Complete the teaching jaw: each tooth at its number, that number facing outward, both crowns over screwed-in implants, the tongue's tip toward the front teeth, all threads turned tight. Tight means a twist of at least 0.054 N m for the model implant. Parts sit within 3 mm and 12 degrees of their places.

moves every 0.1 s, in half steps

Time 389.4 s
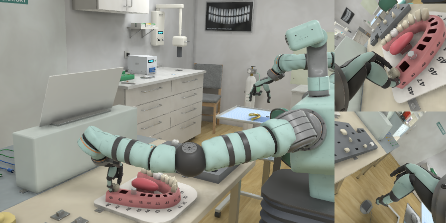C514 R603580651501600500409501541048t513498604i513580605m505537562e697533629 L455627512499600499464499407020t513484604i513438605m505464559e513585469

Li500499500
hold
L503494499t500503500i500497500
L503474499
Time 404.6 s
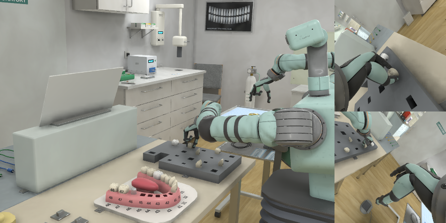C514 R603580651501600500409501541048t513498604i513580605m505537562e697533629 L524629629500600500585500447009t513475604i513445605m506464558e535585541

Lm500500497
hold
hold
L502472497m500500498
L502444494
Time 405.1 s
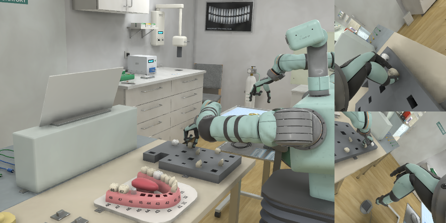C514 R603580651501600500409501541048t513498604i513580605m505537562e697533629 L524627629500600500585500447009t513475604i513445605m506464555e534584541

L497426483501506498500
L490416467501512498500m500499499
L480428439500520500500e445474445
L470448414500526500500
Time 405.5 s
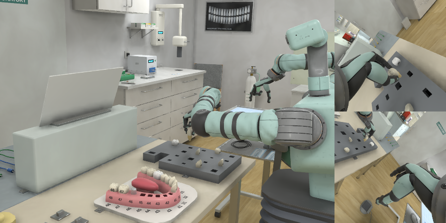C514 R603580651501600500409501541048t513498604i513580605m505537562e697533629 L521611622500600501580501440009t513475604i513445605m506463553e526578534

L465466400498528499500
L463482397498530499500
L464490395498530499500
L465494393498530499500
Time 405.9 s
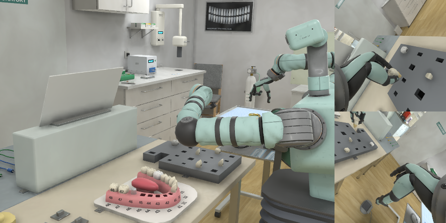C514 R603580651501600500409501541048t513498604i513580605m505537562e697533629 L513607600500600501564501424009t513475604i513445605m506463553e513580510

L465498393498530499500
L464498395498528499500
L464498395498528499500
L464500395498530499500
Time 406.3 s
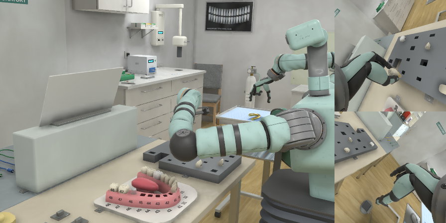C514 R603580651501600500409501541048t513498604i513580605m505537562e697533629 L505606577499600501546501411009t513475604i513445605m506463553e510582485

L463500392498530499500
L463498392498530499500e519504402
L464498395498530499500e525504411
L464500395498528499500e528498418
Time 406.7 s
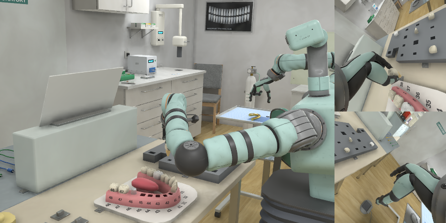C514 R603580651501600500409501541048t513498604i513580605m505537562e697533629 L497607554499600501525501403009t513475604i513445605m506463553e514583462

L464498395498528499500
L464498395498530499500
L462498394498530499500
L464500395498528499500
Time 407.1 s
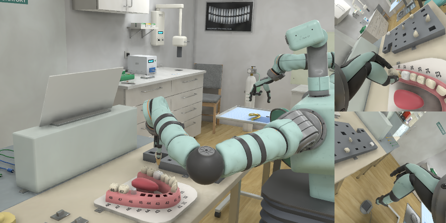C514 R603580651501600500409501541048t513498604i513580605m505537562e697533629 L489607532500600501503501400009t513475604i513445605m506463553e521581446

L464502395498528499500
L464504398498528499500
L469518413498526499500
L477534430500520500500
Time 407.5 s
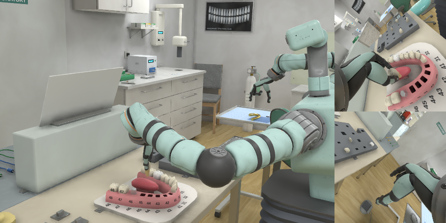C514 R603580651501600500409501541048t513498604i513580605m505537562e697533629 L481609511500600501482501402009t513475604i513445605m506463553e526579439

L486540455500510500500
L495538478497504501500
L500522493
hold
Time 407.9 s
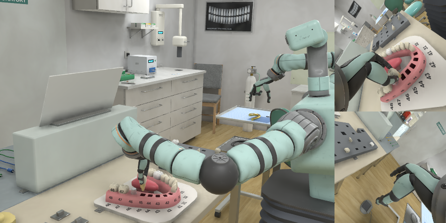C514 R603580651501600500409501541048t513498604i513580605m505537562e697533629 L479617504500600500477500403009t513475604i513445605m506463553e527582438

hold
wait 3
L502498501
hold
hold
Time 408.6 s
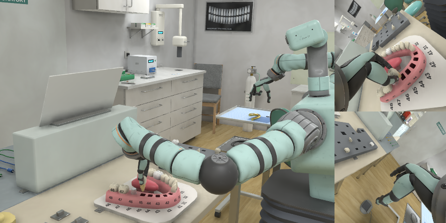C514 R603580651501600500409501541048t513498604i513580605m505537562e697533629 L478617505500600500477500403009t513475604i513445605m506463553e527583438

hold
L504510501
L504524501501500503500
L503530499501500506500
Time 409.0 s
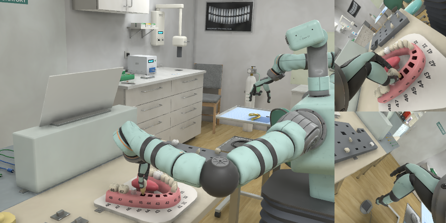C514 R603580651501600500409501541048t513498604i513580605m505537562e697533629 L479621505499600500477500403009t513475604i513445605m506463553e527584438

L503528499e506526502
L503522499501500503500
L503518499
L502514501
